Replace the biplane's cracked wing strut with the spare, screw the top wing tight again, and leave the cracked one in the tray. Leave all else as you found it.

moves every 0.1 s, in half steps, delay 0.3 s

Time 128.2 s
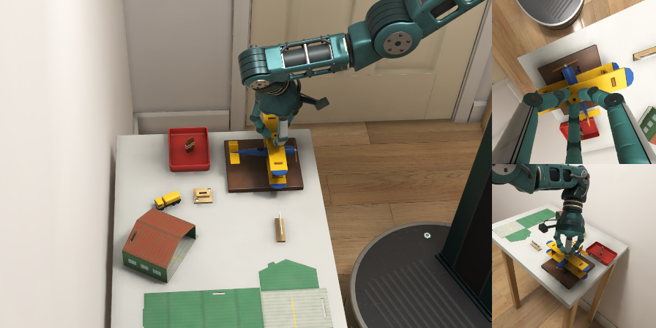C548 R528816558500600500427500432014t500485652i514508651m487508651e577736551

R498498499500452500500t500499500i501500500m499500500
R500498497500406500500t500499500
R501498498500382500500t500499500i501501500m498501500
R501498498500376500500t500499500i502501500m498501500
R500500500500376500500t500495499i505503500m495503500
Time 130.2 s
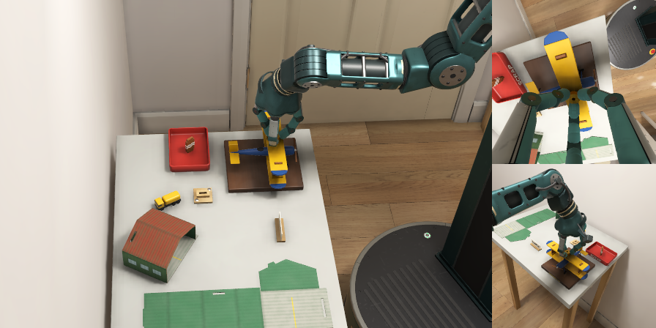C548 R528816558500600499568500426014t500484651i513508651m487507651e606756553

R500500500500622500500
R499502502500622497500
R500500500500600497500t500504498i494497497m506497497
R500498500501554498500t500501500i499500500m501500500
R500498500500496500500t500499500i501500500m499500500
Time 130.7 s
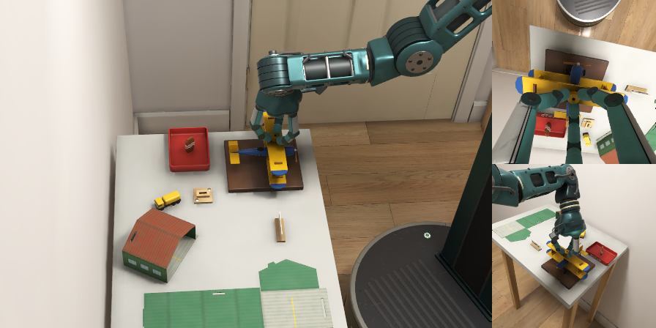C548 R528816558499600500465499406014t500484651i513508651m487507651e586745550

R500498500499434502500t500498500i501501500m499501500
R501498498499394502500t500498500i501501500m498501500
R503498500500378500500t500498500i502501500m497502500
R502500501502376501500t500494500i506504500m493504500
R502500501502376501500t500493501i507504501m493504501
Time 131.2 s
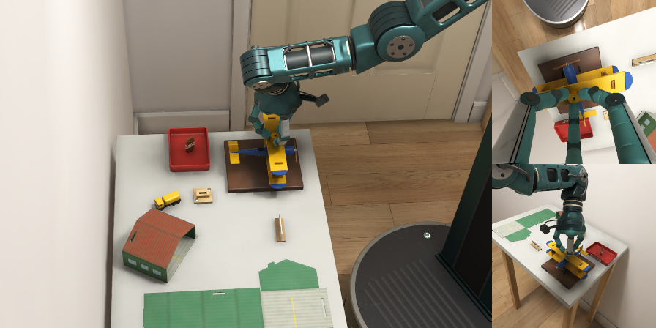C548 R528816558500600499442499419018t500481651i515509652m486508651e581740551

R502500501502376501500t500502501i498499501m502499501
R502500501500378500500t500508501i497498501m504498501
R502502501500382500500t500507500
R500502500502386501500t500505500i495497500m504498500
R500502500500400503500t500501499i497498499m502499499
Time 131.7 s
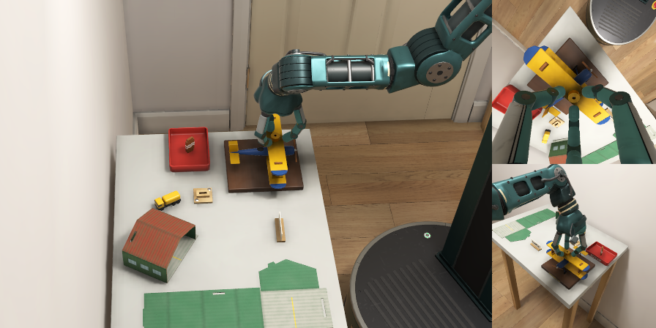C548 R528815558500600500546499411031t500476652i520512652m480512652e601754552

R499500502499440502500t500505497i494496496m505497497
R499500502500486500500t500508496i490494494m509495495
R500502500500542500500t500508496m509495495
R501502498500584500500t500505498i493496497m507496497
R501500498500610500500t500506498m507496497
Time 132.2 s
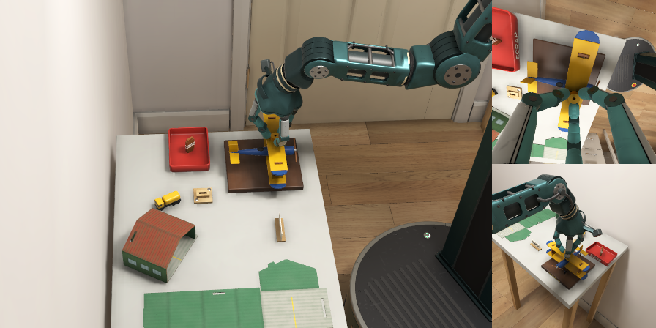C548 R528816558500600500598500480016t500484651i514508652m486508651e611758556

R500500500500620500500t500507497i492495496m508495496
R500502500501624498500t500509496i490494495m509494495
R498502499501624498500i490494494m510494494
R498500499501624498500
R498500499501624498500
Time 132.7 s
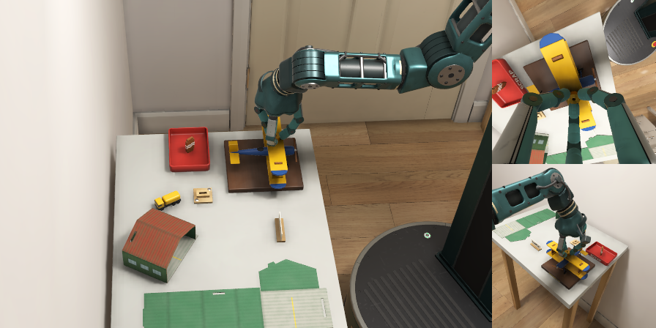C548 R528816558500600499561499421015t500484652i514508651m486508651e605756553

R498500499500624497500
R500500500498620499500t500507497i491495496m508495496
R500498500498584499500t500503499i496498499m503498499
R500496500t500499500i501500500m499500500
R500496500498470499500t500499500
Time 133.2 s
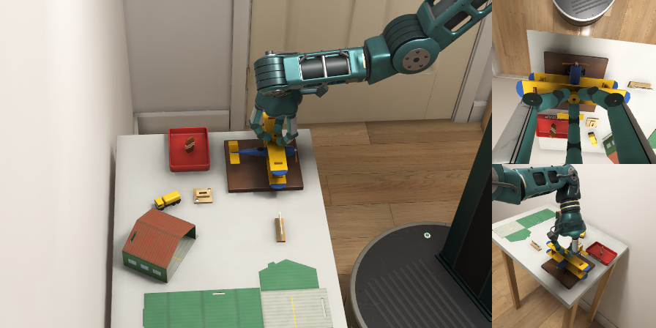C548 R528816558499600500457500410014t500484651i514508651m487507650e584743550

R500498497498414499500t500498499i501501499m499501499
R501498498500384500500t500498500i501501500m498501500
R503498500502376501500t500496500i504502500m496503501
R503500500502376501500t500492500i506504500m493504501
R503502500500378500500t500500501i500500501m498501502
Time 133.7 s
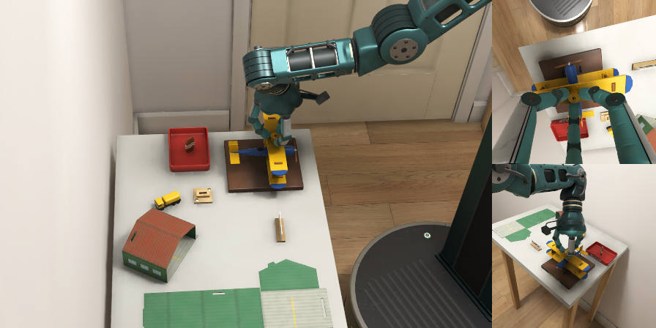C548 R528816558500600499449499414018t500482652i516509652m486508651e582741550

R502502501500378500500t500504501m502499501
R502502501500378500500m503498501
R502500501502382501500t500506500i496497500m504498500
R502500501502388501500t500502500i499499500m501500500
R500500503500414503500t500505498i494497498m505497498
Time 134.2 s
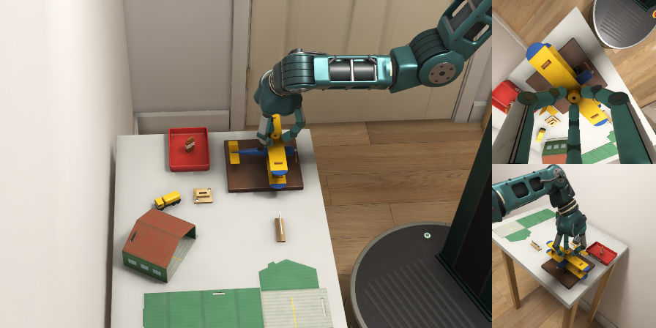C548 R528816558501600499554499416026t500479653i519511652m482511652e602755552

R499502502499458502500t500508496i490494495m510494495
R500502500500512500500t500511495i487492493m513493493
R501502498501562498500
R501502498500596500500i489494494
R500502500500614500500
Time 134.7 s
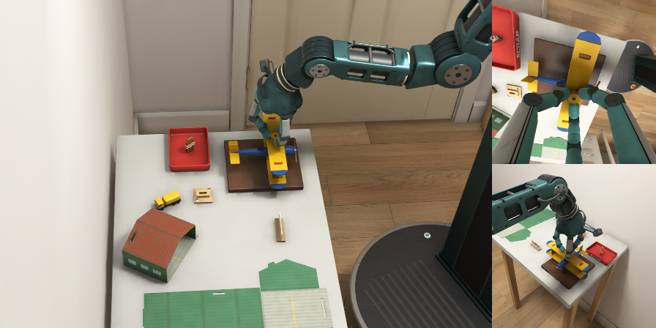C548 R528816558500600500598500480016t500484652i514508652m486508652e611758556

R500502500500622500500
R498502499501624498500
R498502499501624498500
R498502499501622498500
R498502499500622500500
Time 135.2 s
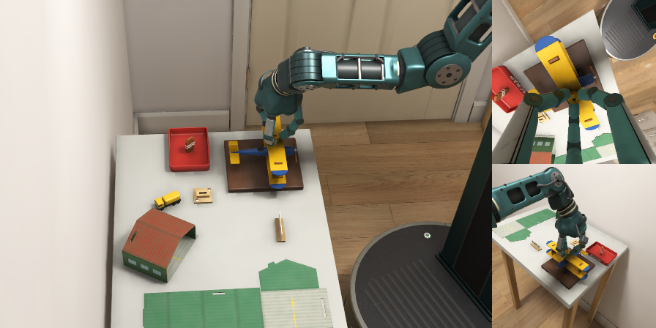C548 R528816558500600499554500416014t500485652i513508651m487508651e603755552

R498500499498624499500
R500500500500610497500
R500500500500566497500
hold
hold
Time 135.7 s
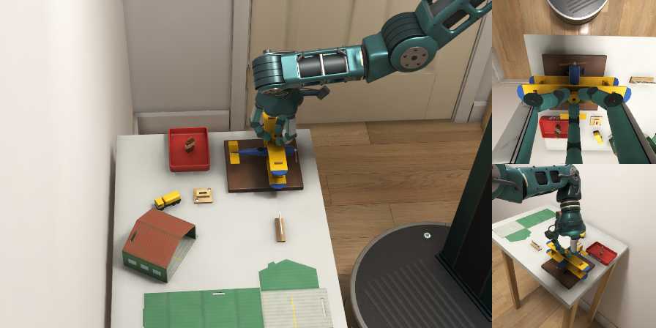C548 R528816558499600500450499414014t500485652i513508651m487508651e583742550

Rt500508496i490494495m509494495
R500498500498492499500t500504498i496497498m504497498
R498498499498452499500t500499500i501500500m501500500
R498500499500406500500m499500500
R501500498499382502500t500499500i501501500m498501500
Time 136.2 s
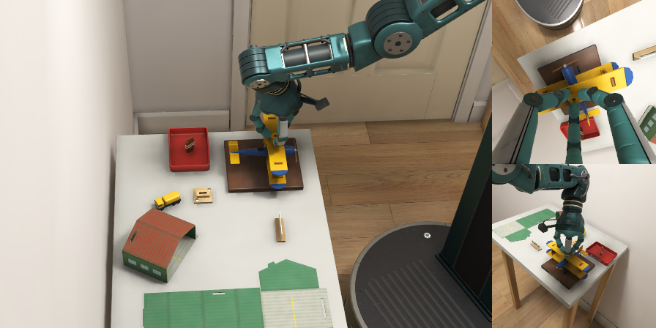C548 R528816558500600500427500432014t500485652i513508651m487508651e577736551

R501500498502378501500t500499500i501501500m498501500
R503500500502376501500t500497500i503502500m497502500
R502500501500376500500t500503500i499499500m500500501
R502500501500378500500t500505498i496497498m503498499
R502500501500378500500t500512495i486492493m513492494
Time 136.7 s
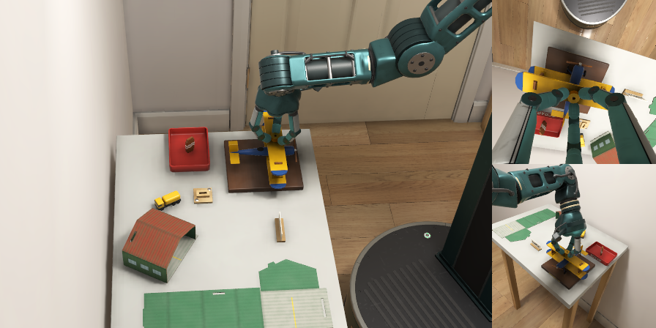C548 R528816558500600499494499400019t500482653i516509652m485509651e591748550

R502502501500384500500t500518490i478487486m521488486
R500502500500392503500t500519490i478487486m521488486
R500500500500422503500
hold
R499502502500492500500t500517491i480488487m519489488
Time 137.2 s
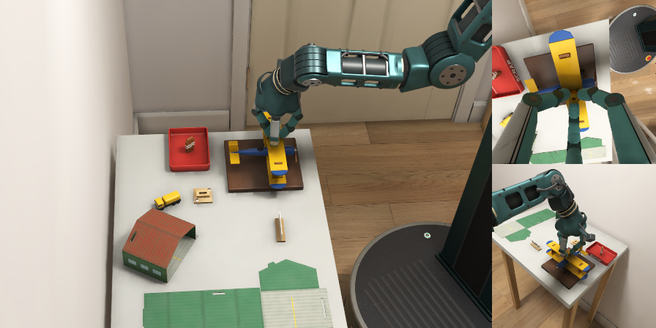C548 R528816558501600500586499449014t500484651i513508651m487508651e608757554

Rt500512494i486492492m513492492
R500502500500530500500i485491492m514492492
R500506500498570499500t500513493i484490490m515491491
R500508500498596499500t500512494i486491492m514492492
R500508500500606500500t500514493i484490490m515491491
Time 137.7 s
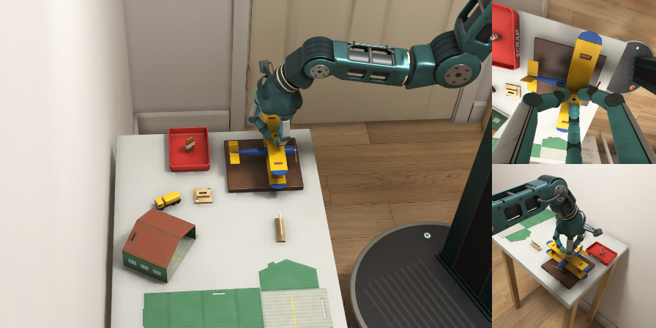C548 R528816558500600500598500481013t500485651i513508651m487507650e611758556

R500508500501606498500t500515492i482489488m518489489
R500508500501606498500t500517491i479487487m520488487
R500508500501606498500i479487486
R498508499500606497500m520488487
R500508500500596497500m520488487
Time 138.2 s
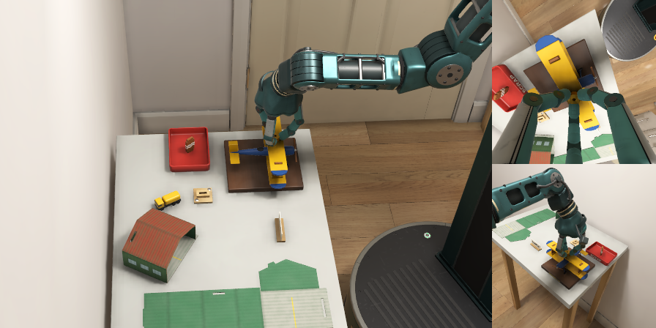C548 R528816558499600499549500413013t500485651i513507650m487507650e600754551

R500508500500582497500
R500506500501552498500
R500506500500524497500
hold
hold
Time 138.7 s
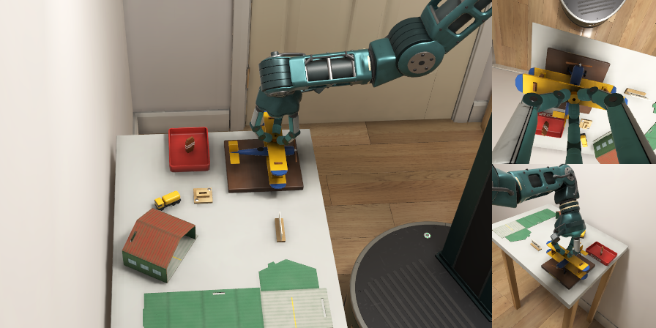C548 R528816558499600500474500403013t500485651i513508650m487507650e588745550

hold
R500508500500520500500
R500508500500538500500
R500508500498540499500
R500506500498532499500
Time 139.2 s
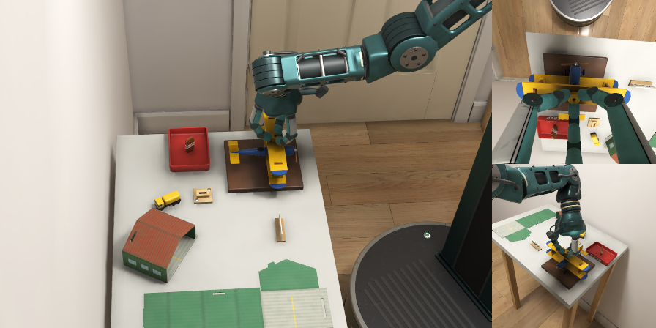C548 R528816558500600500464500407013t500485651i513508650m487507650e585743550

R500506500498518499500
hold
hold
Rt500518490i480487486m519488487
Ri480487486m519487487
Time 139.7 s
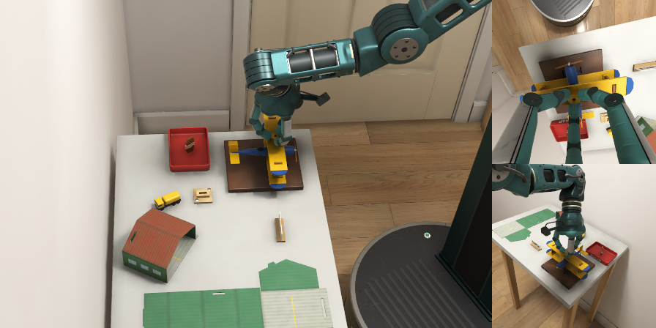C548 R528816558500600500440500420013t500485651i513508650m487507650e580739551

Ri480487486m519487487
Ri480487486m519487487
Ri480487486m519487487
Rt500514493i484490491m515490491
R500502500t500505498i494496497m505496497
R500498500500496500500t500499500i501500500m499500500
R500498500500466500500t500499500
R500498500500432500500t500498500i501501500m499501500
R501498498500412500500i501501500m498501500
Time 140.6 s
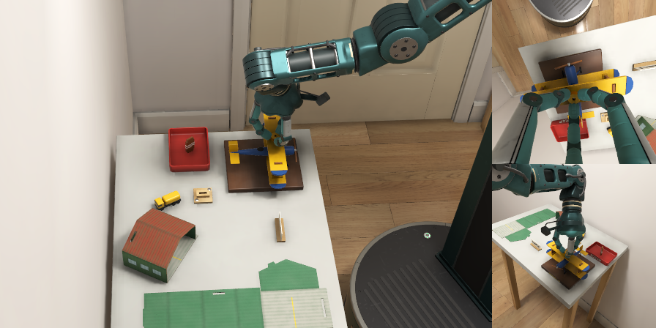C548 R528816558500600500441500419016t500484652i514508651m486508651e580740551

R503498500500410500500t500494499i504503499m495503500
R503500500500410500500t500491500i508505500m492505501
R500500500500410500500t500502501i500500502m499500502
R500502500500410500500t500504501i497498502m501499502
R502502501500412500500t500506501i492496501m507496501
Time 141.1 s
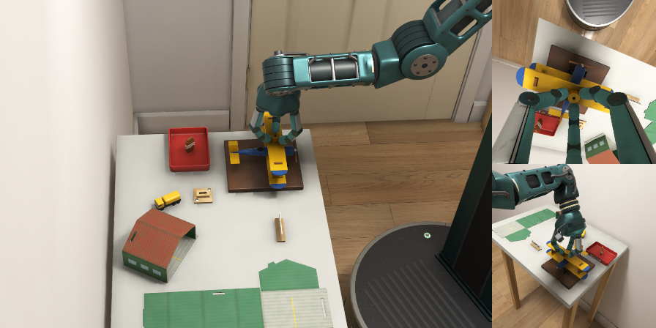C548 R528815558500600500500500400024t500479651i517510651m483510651e591748550

R502502501502412501500t500505498i493496497m507496497
R502500501500416503500t500502500i498499500m502499500
R500500500499446502500t500503499i496498499m503498499
R500502500500480500500t500509496i488493494m511493494
Rt500516492i480488488m520488488
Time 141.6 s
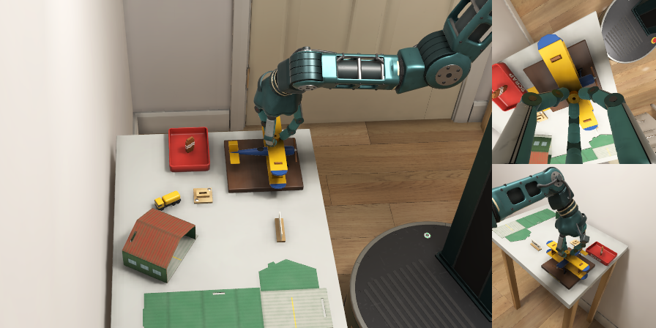C548 R528816558500600500572500430017t500483652i515509652m486508652e605756553

R500502500500506500500t500512494i485491491m515491491
R500506500500536500500t500510495m514492492
R500508500500568500500i486492492m513493493
R500508500500588500500m514492492
R500508500500592500500t500512494i484491490m516491490
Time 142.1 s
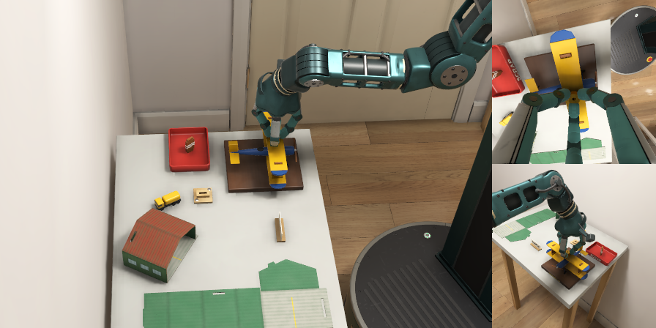C548 R528816558500600500580500440014t500484651i513508652m487507651e608757554

R500508500501594498500t500514493i482490489m518490489
R500508500500592497500t500515493i480489488m519489488
R500506500500584497500t500516492i479488487m520488487
R500506500500572497500
R500506500501544498500
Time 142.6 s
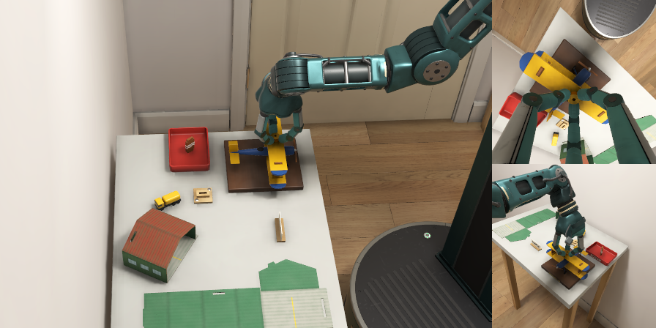C548 R528816558499600500515500401013t500485651i513508651m487507651e597752551

hold
R502506501500506500500
hold
hold
R500508500498520499500
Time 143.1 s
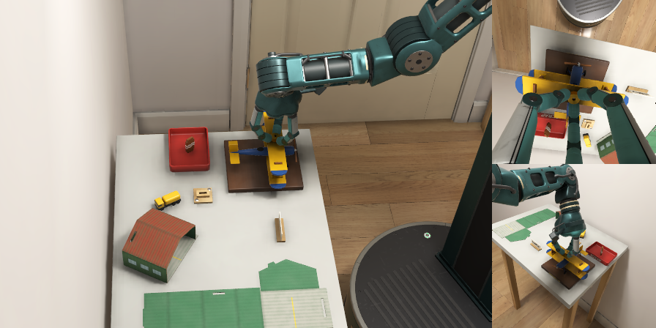C548 R528816558500600500475500403014t500484651i513508651m487507651e588745550

R500508500498538499500
R502508501500542497500
R503508500501534498500t500516492i479488487m518490489
R503508500500522500500
hold
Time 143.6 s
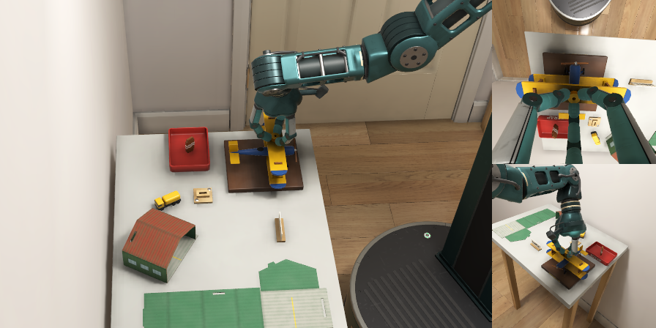C548 R528816558500600500457500410013t500484651i514508652m488507651e583742550

hold
Rt500515493i480489488
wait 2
R501504498500484500500t500507497i490494495m509495495
R501502498500468500500t500500499i499500500m501500500
R500500500500474500500t500499500i501500500m499500500
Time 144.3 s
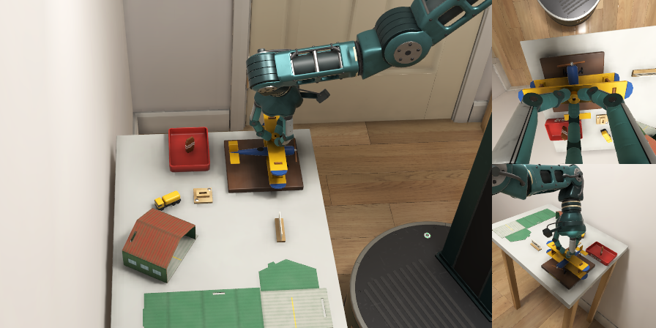C548 R528816558500600500449500414013t500485651i513508652m488507651e582741550

R500496500500488497500t500499500i501501500m499501500
R502482501501490498500t500499500i501501500m499501500
R503466500500478500500t500501499i499499499m501499499
R511448499499450502500t500495500i504502500m496503500
R527434499500428500500t500489500i510506500m490506500
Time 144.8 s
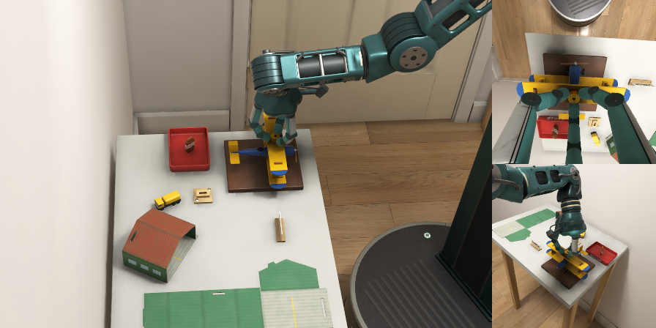C548 R528815558500600500465500406019t500482652i516509652m485508652e586744550

R552430499500426500500t500483501i515509501m484509501
R570436500500436500500
R564452500501454498500
R544468500501470498500
R521484499500484500500
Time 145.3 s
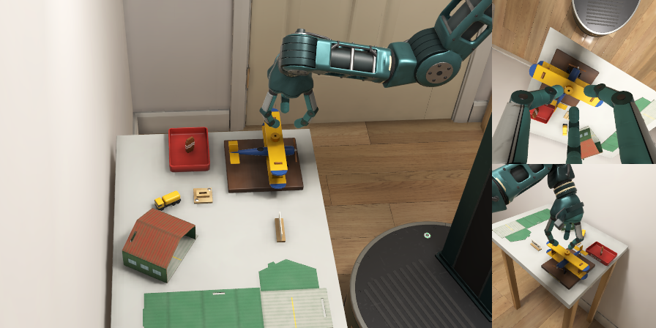C548 R535800558500600500512500401044t500469652i526515652m474515652e599753551

hold
hold
hold
hold
hold
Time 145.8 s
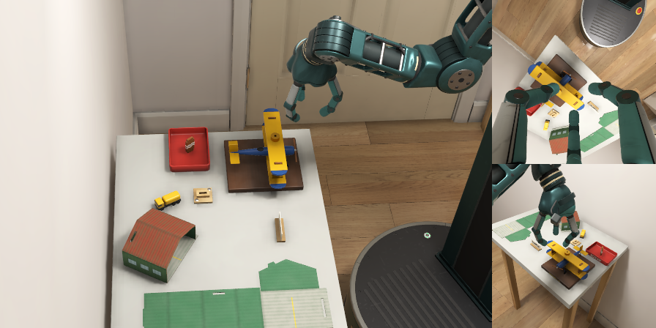C548 R543795558500600500531500405054t500465653i530518653m470518652e610758552

hold
hold
hold
hold
hold
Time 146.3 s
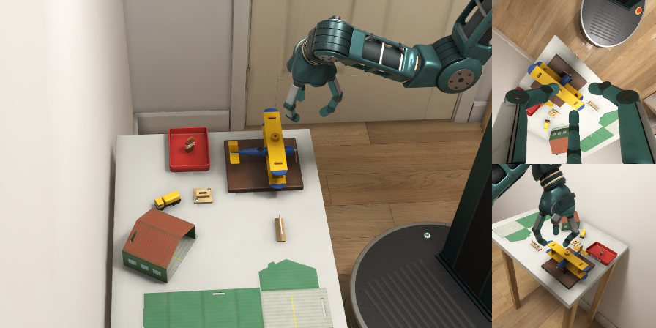C548 R543795558500600500531500405054t500465653i531518653m470518652e610758552

hold
hold
hold
hold
hold
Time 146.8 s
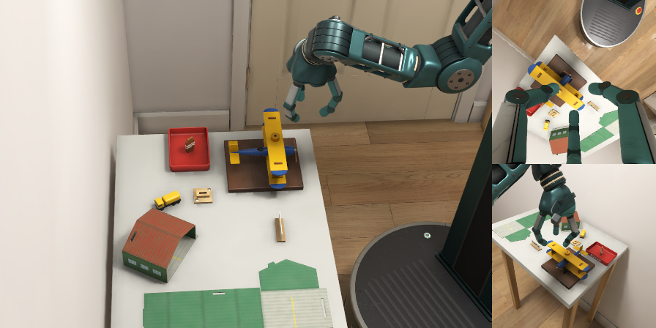C548 R543795558500600500531500405054t500465653i531518653m470518652e610758552

done
